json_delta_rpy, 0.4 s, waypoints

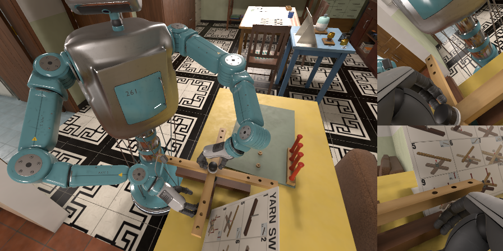R 519 -43 31, 12 68 -72, 99 -17 1, 39, tips 15 20 124, 21 74 125, 5 73 125. L 491 73 109, 0 0 -100, 76 65 0, 38, tips 16 -20 124, 21 -73 126, 4 -73 125. Base. Camera 759 -207 678, -60 41 -69, 59 81 -4

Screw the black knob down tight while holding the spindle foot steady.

{"right": {"position": {"x": -0.8, "y": -0.9, "z": -4.2}, "rotation": {"roll": -0.3, "pitch": 0.7, "yaw": -0.1}, "thumb": {"thumb_x": -0.1, "thumb_y": 0.2, "thumb_z": 0.0}, "index": {"index_x": -1.0, "index_y": 0.1, "index_z": 0.8}, "middle": {"middle_x": -1.0, "middle_y": 1.0, "middle_z": 0.0}}, "left": {"position": {"x": -0.3, "y": -0.1, "z": -0.1}, "rotation": {"roll": -0.2, "pitch": 0.1, "yaw": 41.7}, "grip": 0.41, "thumb": {"thumb_x": 0.1, "thumb_y": 1.0, "thumb_z": 0.0}, "index": {"index_x": 0.0, "index_y": -0.8, "index_z": 0.0}, "middle": {"middle_x": 0.0, "middle_y": -0.5, "middle_z": 0.0}}, "base": {"forward": -0.1, "left": 0.1, "turn_left": 0.0}}
